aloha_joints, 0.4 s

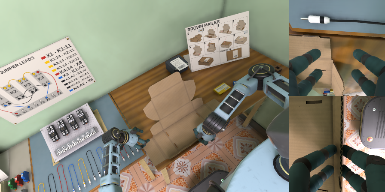R joints 77 24 -96 127 -117 91 104, 323 -21 50, 18 0 -98, -98 1 -18, 2, tips 19 -7 132, 19 11 132, -19 10 132, -19 -13 131. L joints 53 59 -61 86 -76 74 21, 498 239 40, -1 -55 -83, 100 4 -4, 48, tips 19 32 131, 19 -32 131, -19 -32 131, -19 32 131. Torso joints 658. Base. Camera 105 281 888, 59 -18 -79, -50 -85 -18
[0.927, 1.021, -1.065, 1.507, -1.330, 1.284, 0.366, 0.43, 0.019, 0.032, 0.131, 0.019, -0.032, 0.131, -0.019, -0.032, 0.131, -0.019, 0.032, 0.131, 1.342, 0.424, -1.673, 2.213, -2.037, 1.586, 1.817, 0.02, 0.019, -0.007, 0.132, 0.019, 0.011, 0.132, -0.019, 0.010, 0.132, -0.019, -0.013, 0.131, 0.658, 0.000, 0.000, 0.000]

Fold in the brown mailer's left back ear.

[0.940, 0.961, -1.083, 1.458, -1.361, 1.280, 0.391, 0.43, 0.019, 0.032, 0.131, 0.019, -0.032, 0.131, -0.019, -0.032, 0.131, -0.019, 0.032, 0.131, 1.340, 0.424, -1.675, 2.211, -2.039, 1.584, 1.815, 0.01, 0.019, -0.007, 0.131, 0.019, 0.007, 0.131, -0.019, 0.008, 0.131, -0.019, -0.006, 0.131, 0.658, 0.000, 0.000, 0.000]
